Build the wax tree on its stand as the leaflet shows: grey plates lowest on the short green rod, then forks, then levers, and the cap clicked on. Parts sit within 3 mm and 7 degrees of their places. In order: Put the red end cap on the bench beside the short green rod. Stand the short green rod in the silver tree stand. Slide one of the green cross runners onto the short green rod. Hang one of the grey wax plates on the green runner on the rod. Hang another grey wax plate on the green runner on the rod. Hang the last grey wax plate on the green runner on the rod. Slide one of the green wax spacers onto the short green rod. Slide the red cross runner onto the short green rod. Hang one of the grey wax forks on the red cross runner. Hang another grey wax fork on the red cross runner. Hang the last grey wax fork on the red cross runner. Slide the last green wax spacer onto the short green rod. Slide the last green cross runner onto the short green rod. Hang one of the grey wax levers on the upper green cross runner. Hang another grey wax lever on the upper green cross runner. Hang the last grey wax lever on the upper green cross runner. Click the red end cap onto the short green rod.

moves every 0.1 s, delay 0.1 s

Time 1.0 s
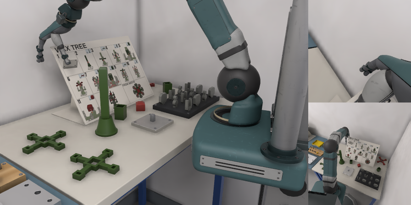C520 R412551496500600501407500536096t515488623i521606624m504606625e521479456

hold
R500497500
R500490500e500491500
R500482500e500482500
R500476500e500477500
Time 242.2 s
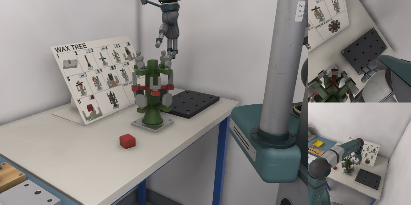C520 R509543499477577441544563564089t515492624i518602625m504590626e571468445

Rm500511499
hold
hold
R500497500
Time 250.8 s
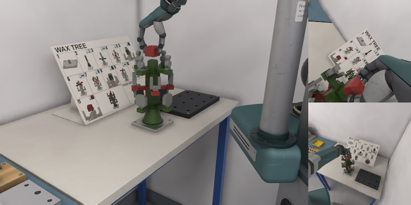C520 R498539485506599511410500544032t515524624i521572625m504569625e590456421

hold
R500503499
R500507499500501501500
R500508499
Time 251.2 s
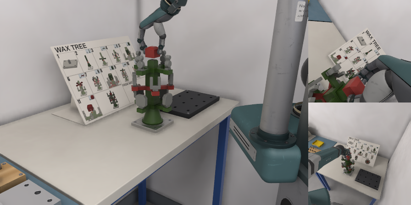C520 R498541485506599511410500544032t515524624i521572625m504569625e590456421

R501507500
R500506500
R500507500
R500511500
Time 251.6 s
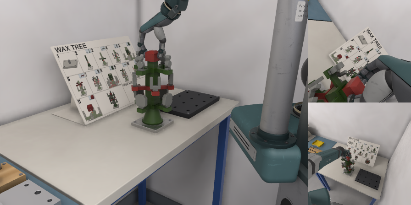C520 R498543485505599511411500545032t515524624i521572625m504569625e589456422

R501514500
R500511500t500509498i501493498
R500506500
R500503500
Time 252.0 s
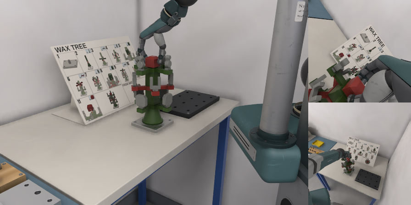C520 R498548485505599511411500545032t515523624i522571625m504569625e588457423

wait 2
Rt502520495i499488498m500494499
Rt504533488i499480494m500489496
R501502500t505539484i499475492m500487495
R500504500t505539484i499474491m500486495
R500505500
R500506500
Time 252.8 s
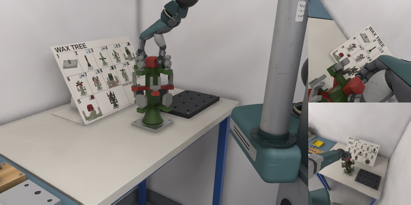C520 R499548485505599511411499545030t515525624i523570625m504568625e588457423

R500507500
hold
R500507499
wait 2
R499500501500500500500
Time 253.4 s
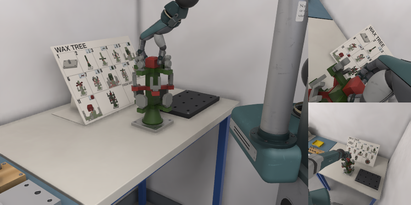C520 R499548485505599512411499545030t515525624i523570625m504568625e588457423

hold
hold
R500501499
hold
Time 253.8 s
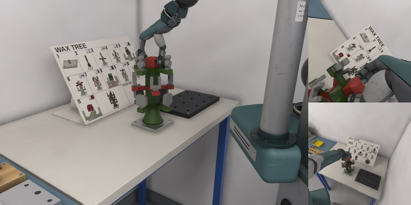C520 R499548485505599511411499545030t515524624i523570625m504568625e588457423

R500500500
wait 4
Rt503523493i498486496m500492497
Rt500502500i500499500m500499500
Rt500498500i500502500m500502500
Rt500497500i501504500m500504500
Rt500492500i500508500m500508500
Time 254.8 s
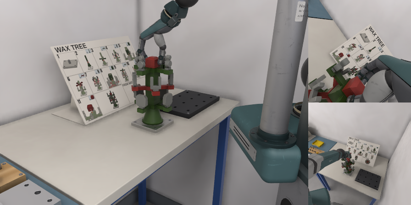C520 R499548485505599512411499545034t515522624i523572625m504570625e588457423

hold
Rt501496500i499502500m500504500
Rt501500500i499499500
Ri499498500
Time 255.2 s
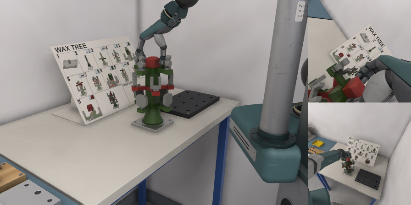C520 R498548485505599512411499545046t515516624i522577625m504577625e588457423

R500502499t500501500i499499500
R501499499499500499500
R501491500
R500481500
R500473500
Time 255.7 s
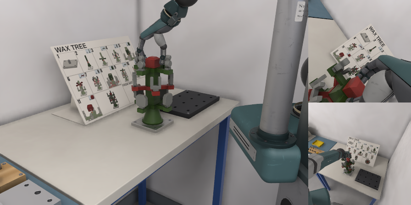C520 R499546485506599511411500545045t515516624i521577625m504577625e589457422

R504466497
R511459493
R520459486
R529466480
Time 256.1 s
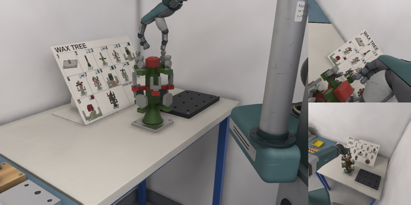C520 R501534484506599511411500545045t515516624i521577625m504577625e594456418

R530477479
R524489484500501500500
R514497490
hold
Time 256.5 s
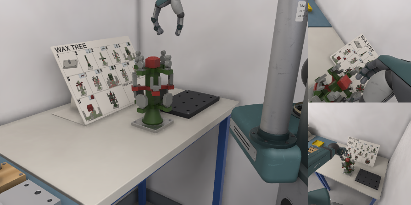C520 R512523476505599511411499545045t515516624i521577625m504577625e607455409

hold
hold
hold
hold
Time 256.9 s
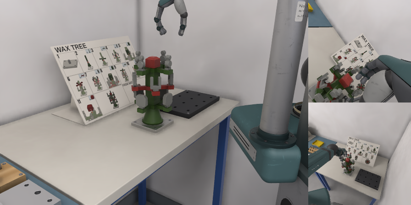C520 R513523475505599511411500546045t515516624i521577625m504577625e608455408

hold
hold
R501500500500500500500
hold
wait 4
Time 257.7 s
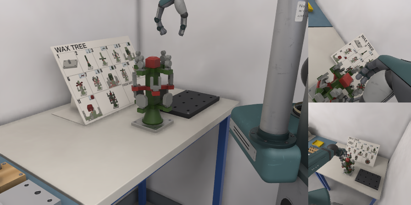C520 R513523475505599511411500546045t515516624i521577625m504577625e608455408

hold
hold
hold
hold
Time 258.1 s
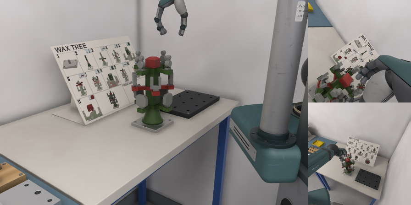C520 R513523475505599511411500546045t515516624i521577625m504577625e608455408

done
